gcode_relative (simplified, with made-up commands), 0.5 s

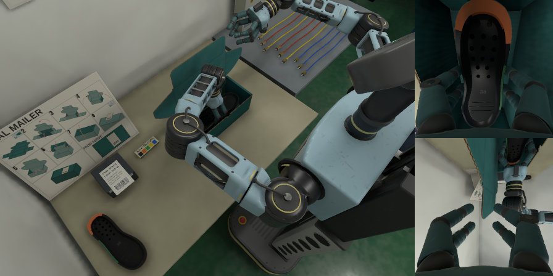R 566 -163 1114, 25 90 -35, -97 26 -2, 32, tips 19 -24 131, 19 24 131, -19 24 131, -19 -24 131. L 495 24 874, -1 0 -100, 100 0 -1, 63, tips 19 39 131, 19 -41 131, -19 -40 131, -19 39 131. Base. Camera 87 436 1722, 35 -33 -88, -70 -72 -1

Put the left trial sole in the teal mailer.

T1 G91 G1 X0.0 Y0.0 Z0.0 A0.0 B0.0 C0.0 S32.0
T2 G91 G1 X0.1 Y-0.2 Z-29.0 A0.0 B0.0 C0.0 S48.4
